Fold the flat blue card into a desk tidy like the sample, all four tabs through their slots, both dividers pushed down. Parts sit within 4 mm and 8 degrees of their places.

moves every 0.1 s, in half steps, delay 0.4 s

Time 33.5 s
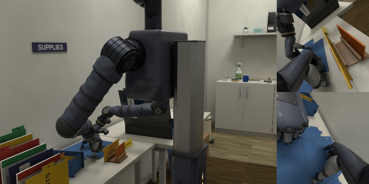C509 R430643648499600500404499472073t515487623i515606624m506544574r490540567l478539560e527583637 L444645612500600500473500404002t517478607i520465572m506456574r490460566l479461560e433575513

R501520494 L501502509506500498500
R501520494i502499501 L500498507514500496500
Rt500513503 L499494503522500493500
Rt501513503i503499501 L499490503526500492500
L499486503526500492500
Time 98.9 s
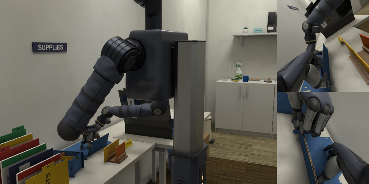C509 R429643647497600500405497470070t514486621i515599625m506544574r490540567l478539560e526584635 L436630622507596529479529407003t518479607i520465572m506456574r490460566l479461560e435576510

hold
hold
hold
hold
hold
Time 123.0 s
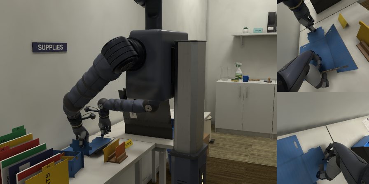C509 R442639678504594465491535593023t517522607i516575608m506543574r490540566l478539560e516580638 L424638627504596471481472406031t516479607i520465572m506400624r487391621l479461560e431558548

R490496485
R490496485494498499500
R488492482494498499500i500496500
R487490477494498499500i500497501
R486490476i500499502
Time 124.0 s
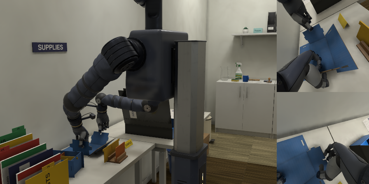C509 R439631671504592461491540591018t517522607i517567607m506543574r490540566l478539560e514580636 L424638627505596471481472406032t516479607i520465572m506399624r487391621l479461560e431558548

R482504469526500502500i500501500e503508483
R479504466518500502500i500501500e497506488
R483504478510500501500e497502495
hold
hold
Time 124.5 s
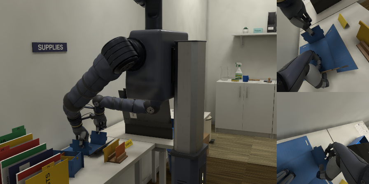C509 R437630665502598479490521597020t517522607i517571608m506543574r490540566l478539560e517582634 L424638627505596471481472406032t516479607i520465572m506399624r487391621l479461560e431558548

hold
hold
R502508518494500499500t499497500i499504500
R509510532489500498500t498489507i497514509
R514516543486500497500t499485514i497527517
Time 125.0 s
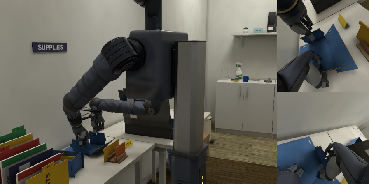C509 R434630660501599488490512599021t517522607i517572608m506543574r490540566l478539560e517583632 L424638627505596471481472406032t516479607i520465572m506399624r487391621l479461560e431558548

R515520548484500498500t499477517i499529513
R516522549483500499500t499475510i502517506
R517518547484500498500t502481503i502507500
R517514544490498499500t500491499
R516508535t500497499
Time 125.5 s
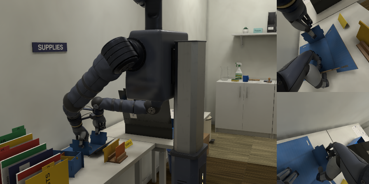C509 R437631665502598482490518598037t515513613i514587618m506543574r490540566l478539560e518582635 L424638627505596471481472406032t516479607i520465572m506399624r487391621l479461560e431558548

R517504518504498502500
R516500502511496505500
R519496492516494509500
R520494487517492511500
R522494483518490512500
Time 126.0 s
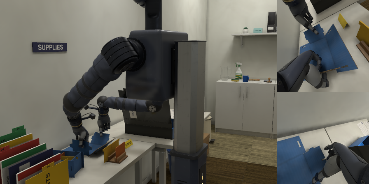C509 R442634675502596472489528595072t516488623i515606624m506543574r490540566l478539560e521580640 L424638627505596471481472406032t516479607i520465572m506399624r487391621l479461560e431558548

R525492483521492513500
R527492482521492513500e567504492
R526492481521490513500e565500493
R526492481521490513500e564498488
R527494482521492513500
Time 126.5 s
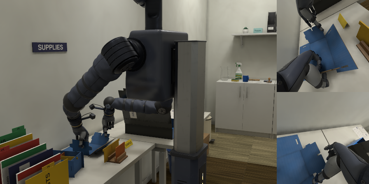C509 R448632673495599486481513597072t515488623i515606624m506543574r490540566l478539560e534583638 L424638627505596471481472406032t516479607i520465572m506399624r487391621l479461560e431558548

R524494482521492513500
R523494484519492511500
R518498488516494509500
R515504490513494508500
R510514493509496506500
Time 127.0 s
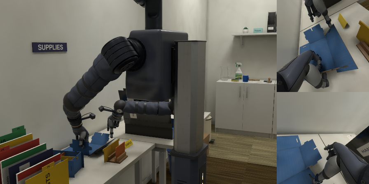C509 R456628667482598505473490596072t515488623i515606624m506543574r490540566l478539560e552584635 L424638627505596471481472406032t516479607i520465572m506399624r487391621l479461560e431558548

R506526498507496503500
R501536502
R498542501
R497542502500500500500e497504495
R496536505
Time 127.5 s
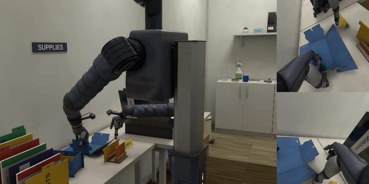C509 R461627663473595518469474592072t515488623i515606624m506543574r490540566l478539560e563582631 L424638627505596471481472406032t516479607i520465572m506399624r487391621l479461560e431558548

R496522505
hold
R496504505
hold
hold
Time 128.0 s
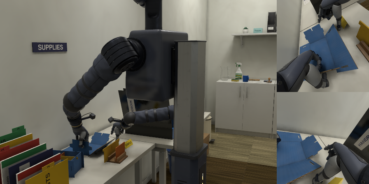C509 R462635663472594520468471590072t515488623i515606624m506543574r490540566l478539560e563583629 L424638627505596471481472406032t516479607i520465572m506399624r487391621l479461560e431558548

hold
hold
R496502505
hold
R496504505
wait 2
R488504508
R481504511
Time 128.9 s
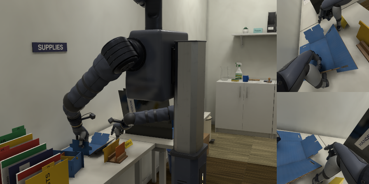C509 R462637663472594520468471590072t515488623i515606624m506543574r490540566l478539560e563583629 L424638627505596471481472406032t516479607i520465572m506399624r487391621l479461560e431558548

R477500513493500497500
R477494513487498494500
R476490514487498494500
R476494514486498493500
R473496513483496492500
R474498512483496492500
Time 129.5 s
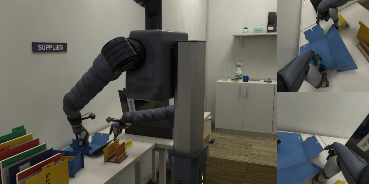C509 R459636664473594518468473591072t515488623i515606624m506543574r490540566l478539560e560584629 L424638627505596471481472406032t516479607i520465572m506399624r487391621l479461560e431558548

R481504508483496492500
R488510501481496493500
R492512498481496493500t501501500
R493512497484496494500
R486506490497492499500
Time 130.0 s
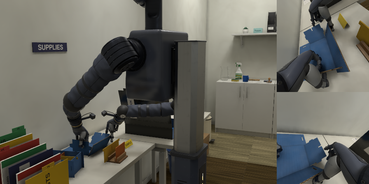C509 R453634666479598503464490593073t514487623i515606624m506543574r490540566l478539560e554583636 L424638627505596471481472406032t516479607i520465572m506399624r487391621l479461560e431558548

R481500482512486507500t501501500e506500498
R478498478515482512500
R478500481512480511500t502501500i502499501
R474504483507480507500t502501500 L500534486
R474506486503480505500t501503501i503498501m500501502
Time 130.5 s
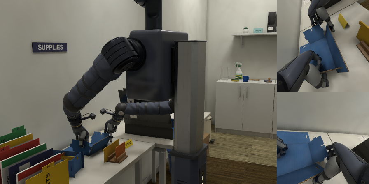C509 R452634663481598493458498591072t515488622i514606623m506543574r490540566l478539560e551582639 L424638627504596471481472406032t516479607i520465572m506399624r487391621l479461560e431558548

R475510488498480501500t501504501
R477512494494482499500i504498501m500501503
R478514500493488497500i504498501m499501504
R480514506493492497500m499501505
R487514506495496496500
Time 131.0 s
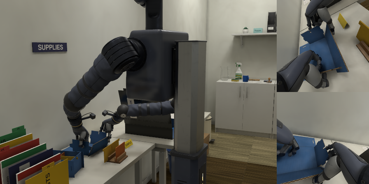C509 R448632659474597499446486583071t516489622i513607623m506543572r490540566l478539560e554581639 L424638627504596471481472406032t516479607i520465572m506399624r486390621l479461560e431558548

R492514506m500502506
hold
Ri500501500m500501506
hold
Rt501500500i499500499
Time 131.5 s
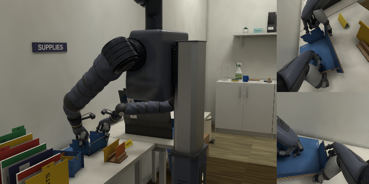C509 R444631658475597494438489578067t516492623i517604624m506543572r490540566l478539560e551580643 L424638627504596471481472406032t516479607i520465572m506399624r486389620l479461560e431558548

hold
hold
Ri499501500
hold
hold
Rm500500505
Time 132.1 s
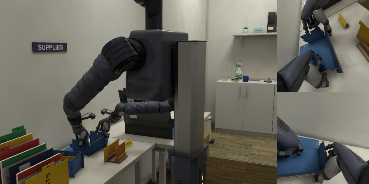C509 R443631658475597494438489577067t516492623i516604623m506544574r490540566l478539560e551580643 L424638627505596471481472406032t516479607i520465572m506399624r486389620l479461560e431558548

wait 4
Rm500501505
hold
hold
R496518501
R494518502
R491516504496500498500t500501500
R487516509t500501500
R485516510496500498500t500500499
R487516509t500499500m500501504
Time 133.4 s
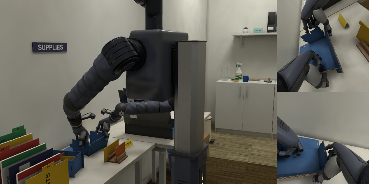C509 R443631658475597494438489577068t516492623i515605624m506543574r490540566l478539560e551580643 L424638627504596471481472406032t516479607i520465572m506399624r486389620l479461560e431558548

R487516509498500497500t500500501m500501504
R486516507498500497500t501501501
R484516508
Ri501501500
Rt501502500
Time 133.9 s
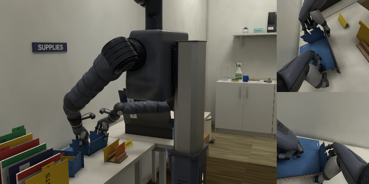C509 R441631659476597492437490577069t515491622i515605624m506543574r490540566l478539560e549580644 L424638627505596471481472406032t516479607i520465572m506399624r486389620l479461560e431558548

Ri501500500
R496516505m499501503
Rt501502501
Rt500502501
hold
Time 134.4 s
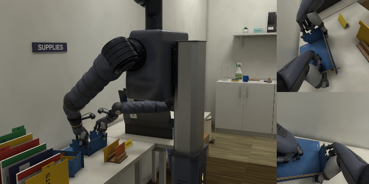C509 R439631659476597492437491577069t516491623i515607623m507543575r490540566l478539560e547580644 L424638627504596471481472406032t516479607i520465572m506399624r486389620l479461560e431558548

Ri500499500
Ri500498500
Rt500501500i500497501
Ri500496501
Ri500495502
Ri501495501m500501503
Ri501495501
Ri501495501m501501503
Ri501495502
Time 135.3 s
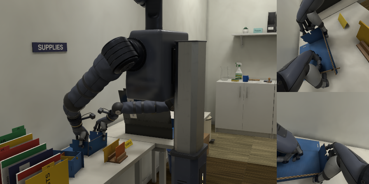C509 R439631659476597492437491577068t516491623i515603624m506543574r490540566l478539560e547580644 L424638627505596471481472406032t516479607i520465572m506399624r486389620l479461560e431558548

Ri501494502
Ri501493502
R494516506
R491516511
R488514515
R487514513t500502500
R486514512t500502500i501499500m499502504
R483514511i501500500
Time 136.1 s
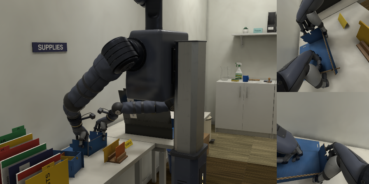C509 R439631660476597492438491578064t516491623i515597626m507543574r490540566l478539560e546580644 L424638627505596471481472406032t516479607i520465572m506398624r486389620l479461560e431558548

R485514510i501501500m499502505 Lm497496501r504508502
Ri501502500 Lm495497502r506512503
R492514506i500506499m499501505 Lm494498502r508516504
R499514503i499508498 Lm493498502r508515503
R507514500i499508498 Lr505511502
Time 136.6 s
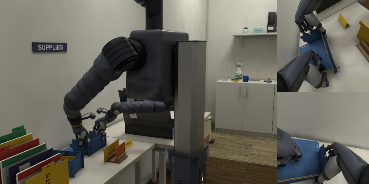C509 R438631661477597492437491577065t515489622i516593627m506544573r490540566l478539560e545580645 L424638627504595471481472406032t516478607i520465572m506398624r485388620l479461560e432557548

R512514497t502502500i499506498m500501505 Lm496497502r500502501
R514516496i500504499m500500504e516496502 Lm497498502r497492499
R511516498t501499500i500502499 Lm498498502r496489498
Rt499497501 Lm499498502r492484496
Rt499497501
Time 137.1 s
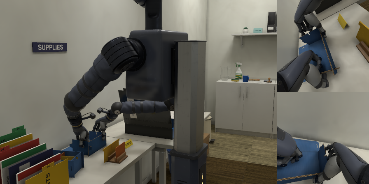C509 R438631661476597492437491577068t515490622i516602625m506545575r490540566l478539560e546579645 L424638627505595470480472406032t516479607i520465572m503399624r492404624l479461560e432557549

R496510501t499498500
R496508501m501499500 Lm502497502r497489498
Rm501499499 Lm503497502r497488497
Lm504498502r497488497
Rm500498498 Lr496487496
